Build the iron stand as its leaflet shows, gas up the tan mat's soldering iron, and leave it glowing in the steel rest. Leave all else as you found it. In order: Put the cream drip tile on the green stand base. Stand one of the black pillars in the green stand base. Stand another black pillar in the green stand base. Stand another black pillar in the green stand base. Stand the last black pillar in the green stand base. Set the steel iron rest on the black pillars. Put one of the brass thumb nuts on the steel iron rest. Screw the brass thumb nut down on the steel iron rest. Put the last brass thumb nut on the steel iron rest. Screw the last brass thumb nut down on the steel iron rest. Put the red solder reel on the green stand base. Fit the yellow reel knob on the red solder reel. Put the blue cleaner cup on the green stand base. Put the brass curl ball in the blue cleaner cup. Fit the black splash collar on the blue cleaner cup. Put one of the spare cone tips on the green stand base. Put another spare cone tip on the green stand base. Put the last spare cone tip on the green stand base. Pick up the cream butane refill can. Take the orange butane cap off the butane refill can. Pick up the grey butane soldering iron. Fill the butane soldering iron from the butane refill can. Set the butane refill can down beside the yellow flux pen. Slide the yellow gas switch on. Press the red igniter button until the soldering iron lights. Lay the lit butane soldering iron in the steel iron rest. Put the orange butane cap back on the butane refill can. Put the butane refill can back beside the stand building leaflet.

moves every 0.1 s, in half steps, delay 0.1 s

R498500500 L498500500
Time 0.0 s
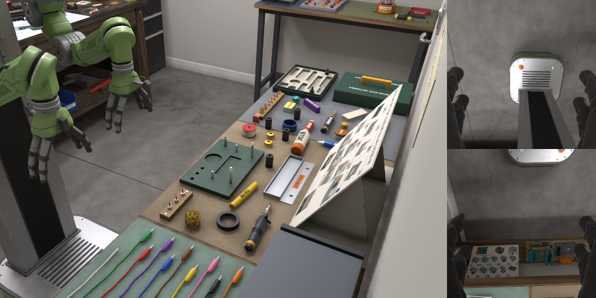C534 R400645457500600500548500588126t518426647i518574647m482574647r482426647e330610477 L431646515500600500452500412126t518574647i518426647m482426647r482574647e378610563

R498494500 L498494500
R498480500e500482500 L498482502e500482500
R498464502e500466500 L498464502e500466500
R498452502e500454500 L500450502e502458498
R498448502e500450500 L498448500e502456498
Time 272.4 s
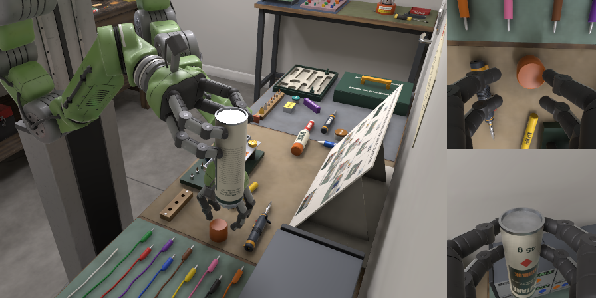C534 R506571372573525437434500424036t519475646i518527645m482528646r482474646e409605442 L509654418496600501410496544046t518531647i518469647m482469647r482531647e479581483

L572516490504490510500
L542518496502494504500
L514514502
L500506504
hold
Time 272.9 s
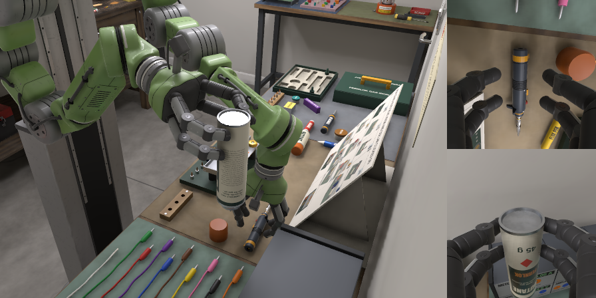C534 R507572371573525437434500424036t519475646i518527645m482528646r482474646e409605442 L523658415490599504408489538046t518531647i518469647m482469647r482531647e488577477

L498498502500500500500
hold
L500500502
L500504502t500495500i500505500m500505500r500495500
L498510502
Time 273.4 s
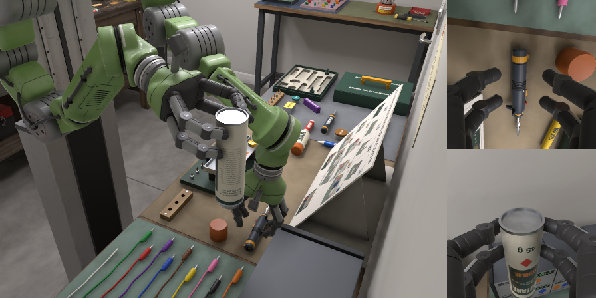C534 R506572371573525437434500424036t519475646i518527645m482528646r482474646e409605442 L522658416490599504408489538046t518531647i518469647m482469647r482531647e488577476

Re502498500 L496518502i500505500m500505500r500495500e500520500
L496528502t500490498i500513497m500514497r500487497
L498534502t500499500i500501500m500501500r500499500
L500534500
L498530502
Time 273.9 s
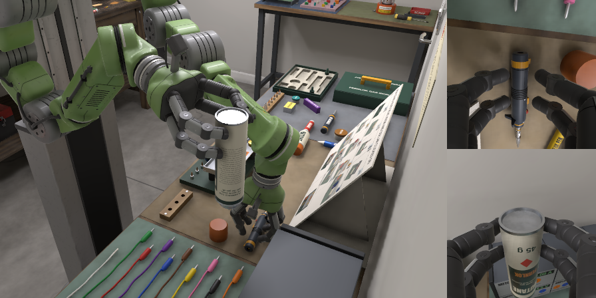C534 R506571372573525437434500424036t519475646i518527645m482528646r482474646e409605442 L522664415490599504408489538026t518521646i518479645m482480645r482520645e489581476

L498518502
L498510504
hold
Rt499537481i501448466m501447466r501551468 L498502504
Ri501448466m501447466r501551468
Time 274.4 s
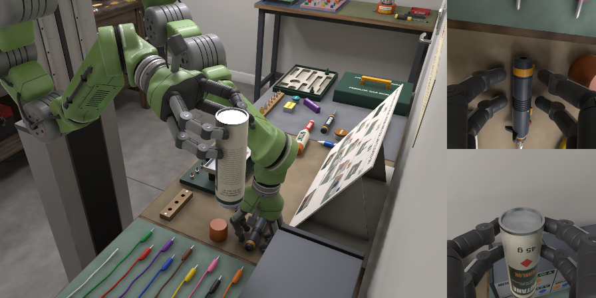C534 R506571372573525437435500424036t519475646i518527645m482528646r482474646e409605442 L522669415490599504408489538034t518525647i518475646m482475646r482525646e489582475

Ri501448466m501447466r501551468 Le496518506
Ri501448466m501447466r501551468 Le496518506
Ri501448466m501447466r501551468 Lm500498501
Ri501448466m501447466r501551468 L498502504500500500500
Ri501448466m501447466r501551468 Li500498501
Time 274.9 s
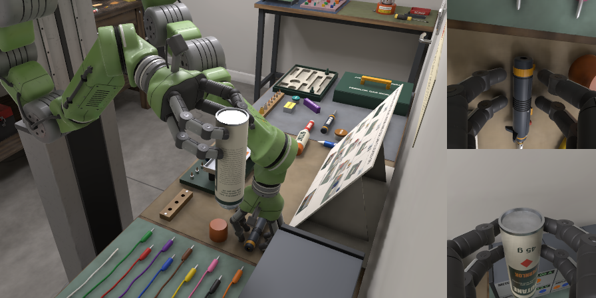C534 R506572372573525437435500424036t518475646i518527645m482528646r482474646e409605442 L522669415490599504408490538034t518525647i518475646m482476646r482525646e489584475

Ri501448466m501447466r501551468 Lt500495500i500504500m500504500r500495500
Ri501448466m501447466r501551468
Ri501448466m501447466r501551468 Lt500495500i500505500m500505500
Ri501448466m501447466r501551468 Lt500495500i500504500m500505500r500495500
Ri501448466m501447466r501551468 Lt500495500i500504500r500495500
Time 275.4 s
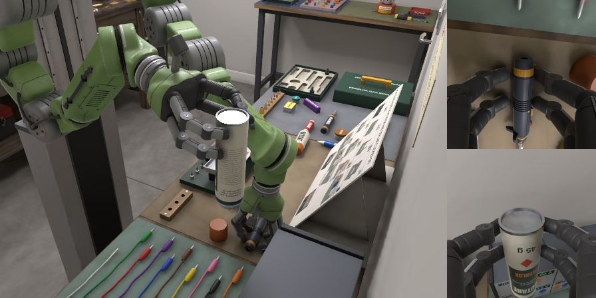C534 R506572371573525437435500424036t518475646i518527645m482528646r482474646e409605442 L522669415491599504408490538024t518520647i518480646m482479646r482520646e489584475

Ri501448466m501447466r501551468 Lt500501500i500504500m500505500
Ri501448466m501447466r501551468 Lt500502500i500504500m500505500r500499500
Ri501448466m501447466r501551468 L498500504t500499500i500501500m500501500
Ri501448466m501447466r501551468 Lt500482493i500521491m500520491r500478490
Ri501448466m501447466r501551468 Lt500468483i500539476m500539476r500459475
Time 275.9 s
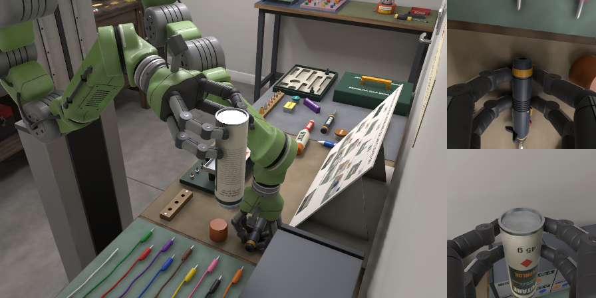C534 R506572371573525437435500424036t518475646i518527645m482528646r482474646e409605442 L522669415491599504408490538020t518518647i518482647m482482647r482519647e489584475

Ri501448466m501447466r501551468 Lt500461474i500550461m500550461r500449460
Ri501448466m501447466r501551468 Lt500463476i500549462m500549462r500451462
Ri501448466m501447466r501551468 L498492504r500452463
Ri501448466m501447466r501551468 L498480504t500465477r500452464
Ri501448466m501447466r501551468 L500460506490496502500
